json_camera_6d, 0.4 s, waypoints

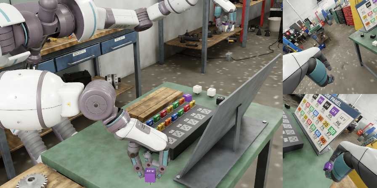R 25 207 851, 4 91 42, 99 3 -16, 10, tips 21 35 153, 23 77 155, 9 54 86. L 428 -338 1648, 5 91 41, -78 -22 59, 8, tips 21 -38 153, 24 -78 155, 9 -55 92. Base. Camera 620, -5 -91 -42
{"right": {"position": [0.025, 0.207, 0.851], "rotation": [0.156, -0.421, 0.893, 0.987, 0.026, -0.160], "gripper": 0.010, "thumb": [0.021, 0.035, 0.153], "index": [0.023, 0.077, 0.155], "middle": [0.009, 0.054, 0.086]}, "left": {"position": [0.428, -0.338, 1.648], "rotation": [-0.624, 0.351, -0.698, -0.780, -0.223, 0.585], "gripper": 0.008, "thumb": [0.021, -0.038, 0.153], "index": [0.024, -0.078, 0.155], "middle": [0.009, -0.055, 0.092]}, "base": [0.000, 0.000, 0.000]}

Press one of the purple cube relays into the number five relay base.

{"right": {"position": [0.029, 0.168, 0.848], "rotation": [0.441, -0.394, 0.806, 0.896, 0.154, -0.415], "gripper": 0.000, "thumb": [0.023, 0.051, 0.148], "index": [0.026, 0.061, 0.150], "middle": [0.009, 0.054, 0.080]}, "left": {"position": [0.428, -0.338, 1.648], "rotation": [-0.624, 0.351, -0.698, -0.780, -0.223, 0.585], "gripper": 0.007, "thumb": [0.021, -0.038, 0.152], "index": [0.023, -0.078, 0.155], "middle": [0.009, -0.054, 0.092]}, "base": [0.000, 0.000, 0.000]}
